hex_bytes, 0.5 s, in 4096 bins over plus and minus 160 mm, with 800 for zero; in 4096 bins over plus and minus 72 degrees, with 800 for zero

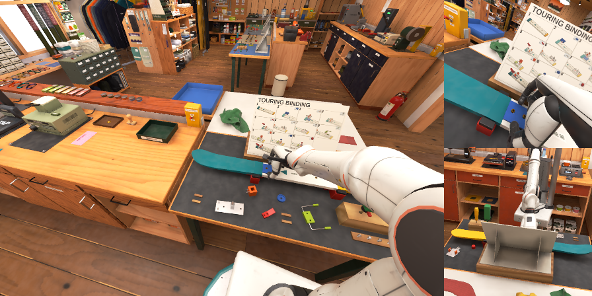R 233 629 490, -17 98 8, 25 -4 97, 31, tips 22 32 160, 23 104 164, 9 64 91, -14 60 80, -31 59 72. Base. Camera 700, 0 70 71, 100 0 0

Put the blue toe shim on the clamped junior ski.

824808765800800800BB98007EF7FF805813807800800800800800800800800800800800800
